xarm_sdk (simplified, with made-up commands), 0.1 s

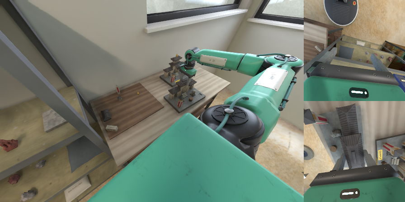R 424 -658 996, 0 0 -100, 99 -14 0, 58. L 316 278 1222, 0 0 -100, 0 100 0, 110. Base. Head -41 48. Camera 112 -53 1478, 50 -44 -75, -66 -75 0
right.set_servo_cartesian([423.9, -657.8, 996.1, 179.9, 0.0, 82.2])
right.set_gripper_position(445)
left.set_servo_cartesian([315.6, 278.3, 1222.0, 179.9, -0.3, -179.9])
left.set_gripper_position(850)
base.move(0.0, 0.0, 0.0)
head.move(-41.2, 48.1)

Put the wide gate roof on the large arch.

right.set_servo_cartesian([424.0, -657.8, 995.8, 179.9, 0.0, 82.2])
right.set_gripper_position(561)
left.set_servo_cartesian([315.5, 278.1, 1222.1, 179.9, -0.3, -179.9])
